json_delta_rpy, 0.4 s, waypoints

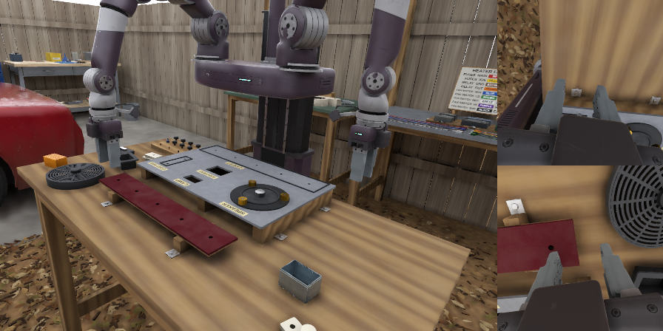R 462 -163 85, 0 0 -100, 7 -100 0, 52. L 103 432 133, 0 0 -100, 100 -6 0, 38. Base. Camera 834 717 413, -70 -63 -35, -68 73 5

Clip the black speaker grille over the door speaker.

{"right": {"position": {"x": 45.3, "y": -111.8, "z": -16.2}, "rotation": {"roll": -0.2, "pitch": 0.1, "yaw": 9.8}}, "left": {"position": {"x": 0.0, "y": -0.5, "z": 0.1}, "rotation": {"roll": 0.1, "pitch": 0.1, "yaw": 0.0}}, "base": {"forward": -0.2, "left": 0.2, "turn_left": 0.0}}
